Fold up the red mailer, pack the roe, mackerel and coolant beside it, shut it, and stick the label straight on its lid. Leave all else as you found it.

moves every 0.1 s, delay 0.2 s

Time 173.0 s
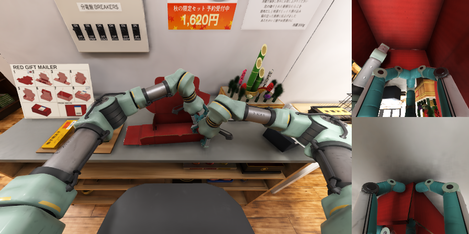C542 R531620345487596524413501450024t500480633i518510633m484511633e605567306 L531606363541591509442518579000t500506632i504496632m493497633e445563324 E500542

R500497504
Rm496498500
hold
R500497502 L501505496
R500497500m496499501 L501504496
R500497499 L501502496
R500497498 L501500496
R500497498 L500497497
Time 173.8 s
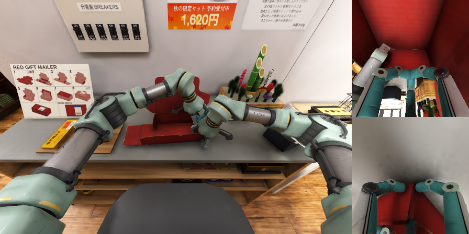C542 R532620344487596524413501451025t500480633i518510633m482510633e605567306 L531606362541591509442519579000t500506632i504496632m493497633e446563323 E500542

R500497498 L500494497
Rm499500500 L500491497
L500488497m509504494
Rm500501500 L499490498
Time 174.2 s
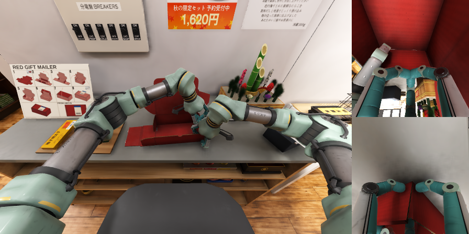C542 R532620344487596523413500451026t500480633i518510633m480509633e605567306 L531605362541591509442519579000t500507633i505496633m493497633e445562323 E500542

Rm501501500
Rm502501500
hold
L499498499t500496498i496503497m507503496
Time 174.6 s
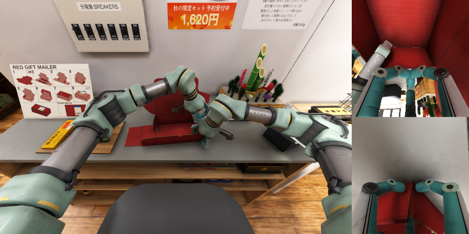C542 R532620344487597523413500451025t500480633i518510633m481511633e605567306 L531602362541591509442518579000t500507633i505496633m493497634e445561323 E500542

Lt500497498i498502498m505502497
Lt500498498
hold
R498498497 Lm504502497
L498498498
hold
Li498503498m504501497
hold
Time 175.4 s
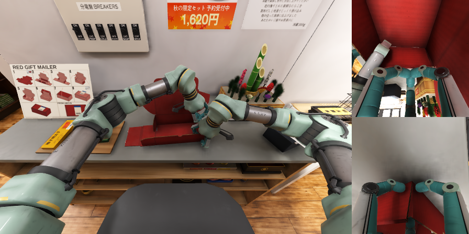C542 R531620343487597523413500451025t500480633i518510633m482510633e604567306 L531602361541591509442518579000t500507633i506496633m493497634e445561323 E500542

hold
R499495499t500492500i507504500m494504500 L481487496499499502500t500499498i499501498m502500497
R499490498t500489500i509505500m491505500 L462475492498498505500t500509500i508496500m494495499
R499480497 L444469483496495510500t500518501i517491500m483489499
R498472496 L436472474495493514500t500523502i520489501m480488500
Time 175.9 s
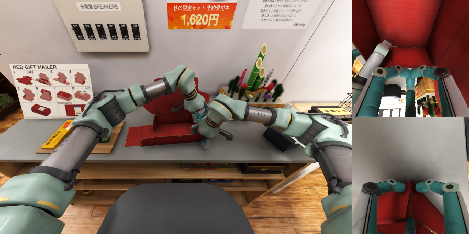C542 R531619343487597523413500451032t500476633i521512633m479512633e604566306 L529601361540591509441518579000t500508633i507496632m493496633e442558323 E500542

R498463495 L433481467493492517500
R498459495 L431488465493492517500i508495500
R498459496 L428494465492493516500
R496463499498498499500 L426497465491495514500t500500499
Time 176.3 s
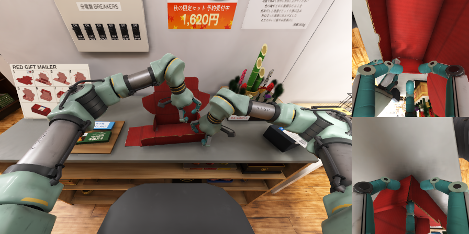C542 R531611342487597523413500451046t500469633i527515633m473515633e605561307 L509593354526596507433513573044t500531634i526486633m475485633e428548322 E500542

R490469512492491496500 L428498465491497513500t500499498m500501500
R484475525485482492500 L433500462491500512500
R478483533481474490500 L443504454495513510500
R475491532482469489500 L451510444499527507500
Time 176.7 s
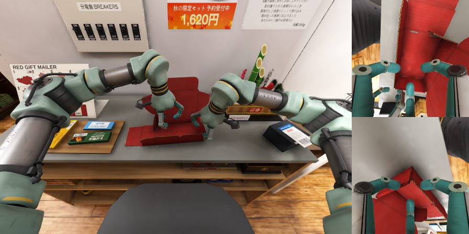C542 R530600344488598519415499448046t500469633i527515633m473515633e600552310 L486592344512599500428508569047t500531633i527484633m473484633e413543318 E500542

R472503525489465491500 L460521434502540505500
R472514518497464493500 L467531428503546503500
R478530513502469496500 L477541437503546503500
R486545511503477497500 L486548453503541502500
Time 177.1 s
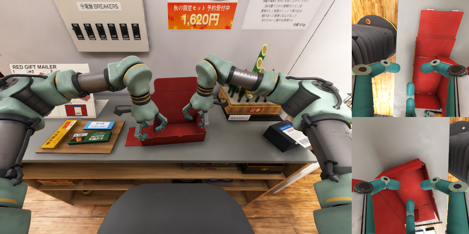C542 R524598352496600499432496426046t500469633i527515633m473515633e587545316 L472595329504600497443504582046t500531632i527484633m473485633e403543312 E500542

R494558508502486499500 L495558475502529502500
R498562504 L500564492
R500552501 L502551500
R500537499 L502530501
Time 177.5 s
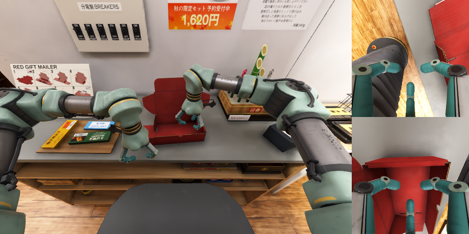C542 R518610356500600499456499410046t500469633i527515633m473515633e578549320 L466609314500600500486500599046t500531632i527484633m473485633e396549310 E500542

R500522499
R500514498
hold
Rm500500501
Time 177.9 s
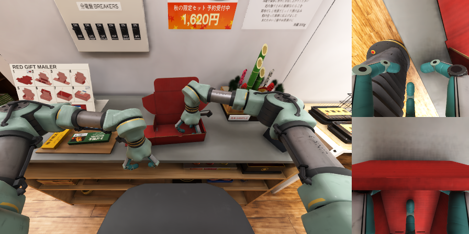C542 R518623357500600500459500409046t500469632i527515632m473515632e577558320 L466622313500600500491500600046t500531632i527484633m473485633e397557310 E500542

Rt500502501i497499500m503499500
R501510498t500504500i495498499m505497499
hold
hold
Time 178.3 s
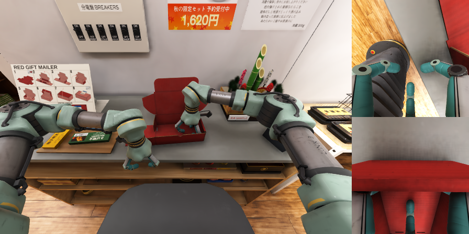C542 R518624358500600501459500409045t500469631i526515631m474515631e577559320 L466623314500600500491500600046t500531632i527484633m473485633e397558311 E500542

Ri499499501m501499501
Rt500501502i500500502m499500502
Rt500500502i501500502m498501502 L501499500
Ri502501502
Rt500499502m497502502
Ri503501503 L501499500
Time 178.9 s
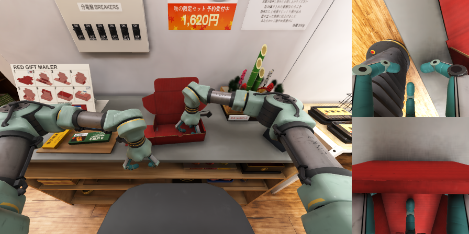C542 R518624358500600501459501409038t500471630i523513629m478513630e577559320 L466623314500600500491500600046t500531632i527484633m473485633e397557311 E500542

Rm497502503 L501499500
hold
Ri503502503m496502503
L499499506
L497498518
L497498528
L501497533
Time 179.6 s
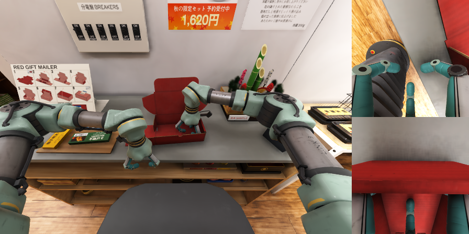C542 R518624358500600501459501409038t500471630i523513629m478513630e577559320 L466623316500600500491500600046t500531632i527484633m473485633e397557311 E500542

L507497532
L513496528
L518497526
L521497524
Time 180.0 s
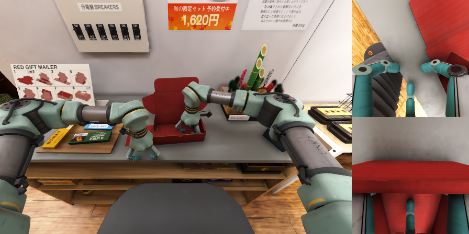C542 R518624358500600501459501409038t500471630i523513629m478513630e578559320 L467622324500600500491500600046t500531632i527484633m473485633e398556311 E500542

L523499523
L521499522
L520500518
L520500513
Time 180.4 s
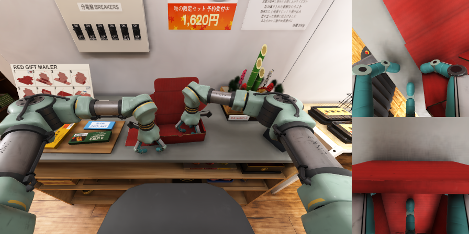C542 R518624358500600501459501409038t500471630i523513629m478513630e577559320 L473622332500600500491500600046t500531632i527484633m473485633e405556315 E500542

L522500508t500501501
L524500505
L524499501
L521499496
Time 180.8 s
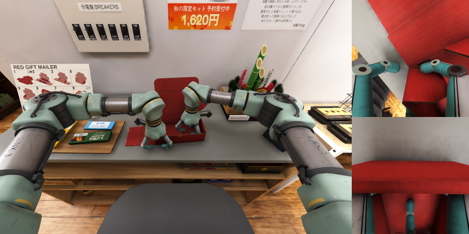C542 R518624358500600501459501409038t500471630i523513629m478513630e578559320 L480622337500600500491500600047t500532633i527484633m473485633e413556318 E500542

L517499492
L514499489t500499499
L507496493
L498490501
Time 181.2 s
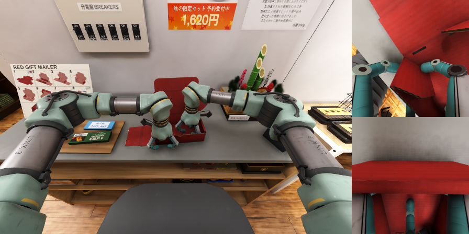C542 R518624358500600501459501409038t500471630i523513629m477513630e577559320 L486622335500600500491500600047t500532633i527484633m473485633e417556320 E500542

L487482507
L476473508
L470464503t500499500
L469455496
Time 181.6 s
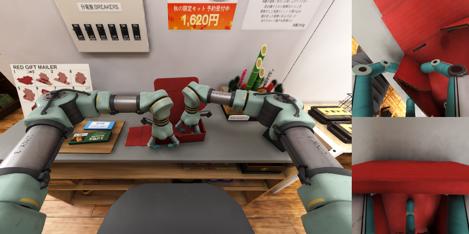C542 R518624358500600501459501409038t500471630i523513629m477513630e577559320 L485619336500600500491500600047t500532633i527484633m473485633e418555320 E500542

L473453490
L479458485
L485470485
L492483489
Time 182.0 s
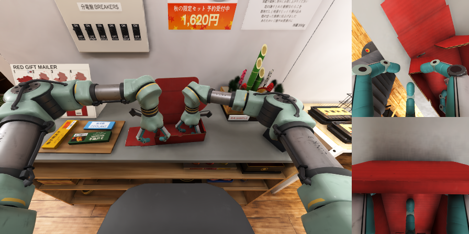C542 R518624358500600501459501409038t500471630i523513629m477513630e577559320 L476606335500600501491499600046t500531633i527484633m473485633e409546317 E500542

hold
hold
hold
hold
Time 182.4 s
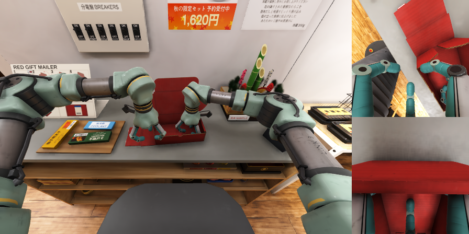C542 R518624358500600501459501409038t500471630i523513629m477513630e577559320 L473600332500600500491500600046t500531633i527484633m473485633e405542314 E500542

L477500513499481499500
L455502527498461498500
L438505536497444496500
L436508536497438496500
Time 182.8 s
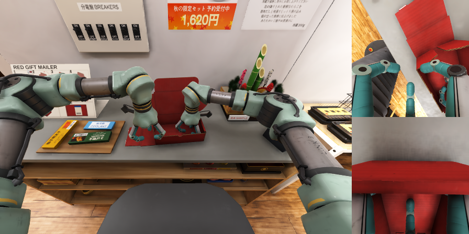C542 R518624358500600501459501409038t500471630i523513629m477513630e577559320 L471600333500600500483500599046t500531633i527484633m473485633e404542314 E500542

L443512532497436496500
L452515527497435497500
L462519521497435497500
L471523516497437497500
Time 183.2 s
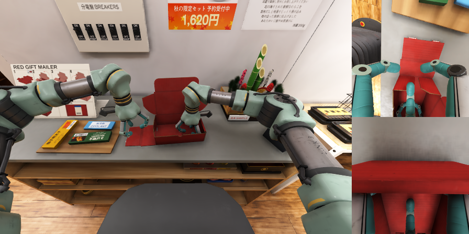C542 R518624358500600501459501409038t500471630i523513629m477513630e578559320 L452603344506600498426505567046t500531633i527484633m473485633e392547307 E500542

L482533510498446497500
L490540506498457498500
L496534502499473499500
L499520500
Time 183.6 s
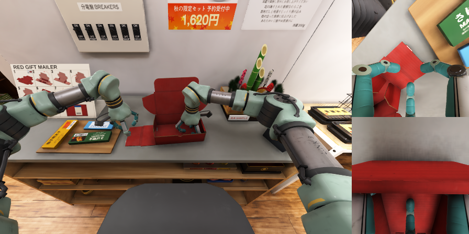C542 R518624358500600501459501409038t500471630i523513629m477513630e578559320 L443611350510600500401510509046t500531633i527484633m473485633e386555303 E500542

hold
L501501499
hold
hold
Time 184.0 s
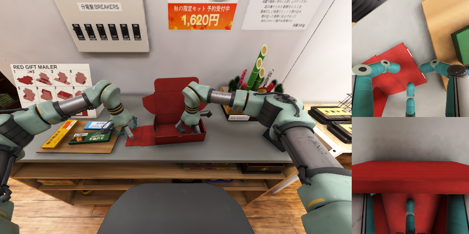C542 R518624358500600501459501409038t500471630i523513629m477513630e578559320 L442618350510599501401510491046t500531633i527484633m473485633e385562301 E500542

hold
hold
L501499500
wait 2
L503506500500500502500
L505511501500500503500
L505514501500500504500
L505512501
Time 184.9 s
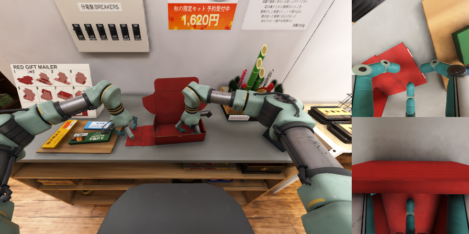C542 R518624358500600501459501409038t500471630i523513629m477513630e578559320 L443619350510600501401510491046t500531633i527484633m473485633e385562301 E500542

L507508500
L509504500500500499500
L508499500500500493500
L506496500501500486500
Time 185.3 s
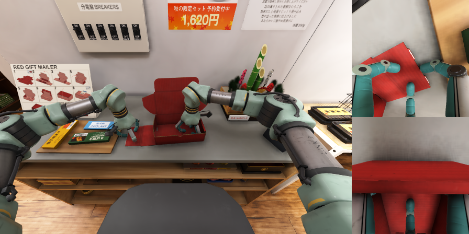C542 R518624358500600501459501409038t500471630i523513629m477513630e578559320 L444623351507600501401507491046t500531633i527484633m473485633e388564303 E500542

L503495500502500481500t500499500
L501494499502500479500
L501493499502500479500t500497499
L501493499502500481500t500496499
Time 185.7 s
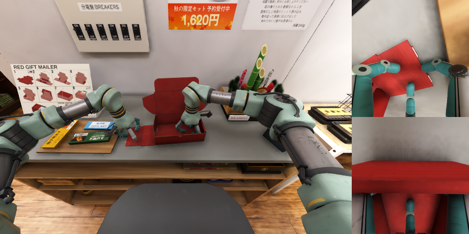C542 R518624358500600501459501409038t500471630i523513629m478513630e578559320 L446622351523597502403523491048t500534633i527484632m473485633e384568299 E500542

L501493499502500483500t500495499
L502493499502500485500t500494499
L502493500501500486500t500493498
L503493500501500488500
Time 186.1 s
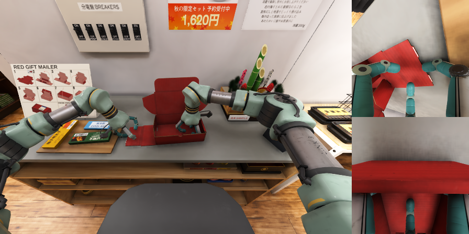C542 R518624358500600501458501409038t500471630i523513629m478513630e578559320 L446620351540592504409540491049t500534634i527484632m473485633e379572293 E500542

L504494500501501490500t500492497
R500509497499500500500 L505494500501501492500t500492497
L505494499501501493500t500491497
L506493500501500494500
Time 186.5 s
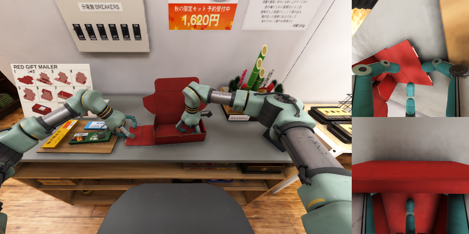C542 R518624358500600501458501409038t500471630i523513629m478513630e578559320 L445618351549587505413549491048t500534633i527484632m473485633e378573291 E500542

L506493500t500491497
L507494500t500491498
L508495500500501498500t500491498
L508494500t500492499
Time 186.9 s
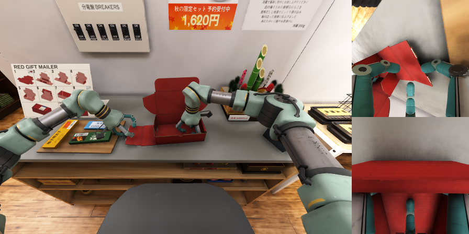C542 R518624358500600501458501409038t500471630i523513629m478513630e578559320 L445616351553585505416553492047t500532631i527484632m473485633e377574290 E500542

L509494500
L510493500t500493500
L511493500t500495501
L511493500t500496502
